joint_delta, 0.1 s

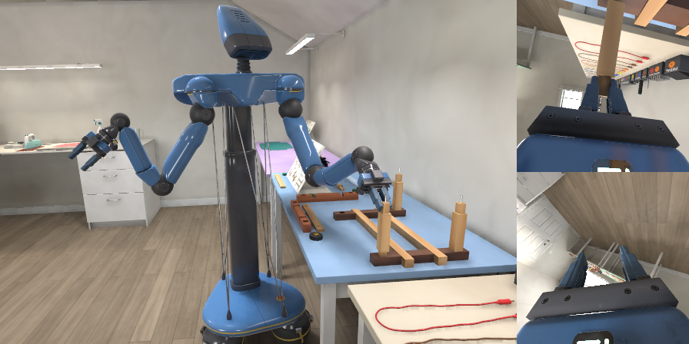R joints 81 29 132 1 -111 -57, 167 -725 1136, 13 -75 -65, 44 63 -64, 60. L joints 7 32 90 18 -69 -18, 767 237 1015, 80 -19 -56, 23 97 0, 19. Torso joints 630. Base. Camera 1592 -437 1371, -93 29 -23, 31 95 -3

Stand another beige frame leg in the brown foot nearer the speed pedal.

L500492493502515496481 B500500500
